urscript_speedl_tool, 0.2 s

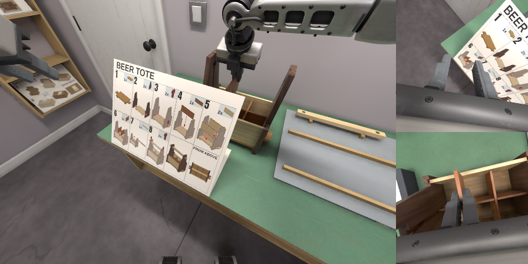R 130 246 461, 21 91 37, 87 0 -49, 5. L -312 139 273, -11 78 61, 98 0 18, 36. Base. Head 0 49. Camera 456, 0 75 66, 100 0 0

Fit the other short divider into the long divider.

speedl(in_tool([-0.005, -0.017, 0.018, 0.00, 0.00, 0.00]), a=5) # right
rq_move(255) # right
speedl(in_tool([0.000, 0.000, 0.000, 0.00, 0.00, 0.00]), a=5) # left
rq_move(172) # left
set_base([0.000, 0.000, 0.00])
set_head([0.00, 0.00])
